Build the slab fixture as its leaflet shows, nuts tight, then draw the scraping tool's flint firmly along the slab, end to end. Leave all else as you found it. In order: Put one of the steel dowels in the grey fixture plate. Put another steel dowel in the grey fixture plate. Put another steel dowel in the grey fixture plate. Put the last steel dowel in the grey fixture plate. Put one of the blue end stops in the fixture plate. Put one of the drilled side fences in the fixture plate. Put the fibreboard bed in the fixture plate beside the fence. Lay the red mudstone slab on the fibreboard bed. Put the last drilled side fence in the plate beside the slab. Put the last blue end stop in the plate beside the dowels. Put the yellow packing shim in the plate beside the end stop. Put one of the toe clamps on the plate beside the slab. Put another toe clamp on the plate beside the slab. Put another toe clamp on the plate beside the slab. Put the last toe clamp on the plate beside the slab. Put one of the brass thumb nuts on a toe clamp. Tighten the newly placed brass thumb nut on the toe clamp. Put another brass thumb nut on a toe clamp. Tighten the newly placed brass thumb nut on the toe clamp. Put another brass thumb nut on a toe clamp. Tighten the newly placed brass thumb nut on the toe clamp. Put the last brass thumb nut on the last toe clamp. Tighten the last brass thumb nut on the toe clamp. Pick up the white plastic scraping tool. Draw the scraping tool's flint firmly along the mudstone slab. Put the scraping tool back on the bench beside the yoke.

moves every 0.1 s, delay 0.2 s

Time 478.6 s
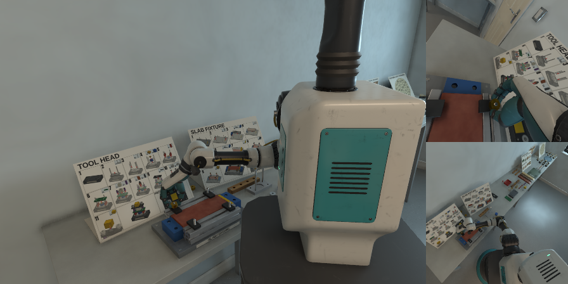C520 R458639474500600500401500484018t512530624i524563625m506562625r490543556l478542551e561592470

Rt499500500i500499500m500499500
Rt500498500i500502500m500502500
Rt501496500i500504500m500504500
Rt502492500i500510500m500510500r500499502l500499501
Rt503492500m500510499r500499504l501498505
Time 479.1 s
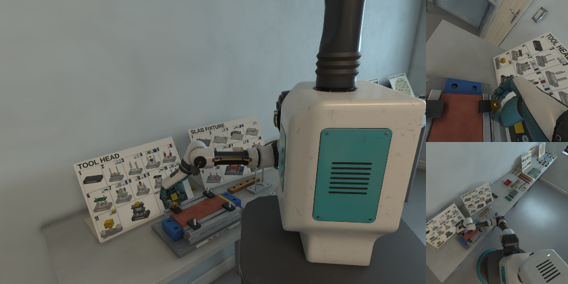C520 R458639473500600500401500485022t511527624i524564625m506564626r490543556l478542551e561592470

Rt502495500i500504500m500506499l500499503
Rt502499500m500501500r500499506l501498504
Rt501501500i500499500l501498503
Rr500499505
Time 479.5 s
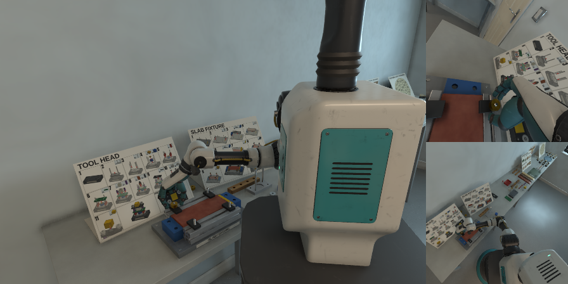C520 R458639473500600500401500485038t514520624i524573625m506574625r490541560l478540555e561592470

Rr500500502l500500502
Rr500500502
hold
Rt500505500i500495500m500494500l500500501
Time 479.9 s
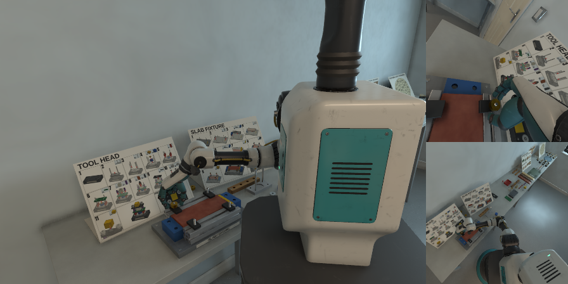C520 R458639473500600500401500485037t515521624i524572625m506573626r490540565l478539558e561592470

hold
Ri500495500m500494500
R500499499t500504500i500495500m500494500
Rt500504500i500495500m500494500
Rt500504500i500495500m500494500
